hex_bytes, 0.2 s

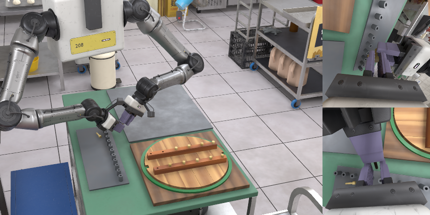R -170 1024 1568, 60 70 38, 53 0 -85, 20. L -143 1004 1585, -55 77 -34, -65 -64 -40, 11. Base. Camera 1982, 1 51 86, 100 -1 0

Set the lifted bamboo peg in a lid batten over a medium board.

7FF7FB71A800800800CAC8017FD78D800800800FEB800800800
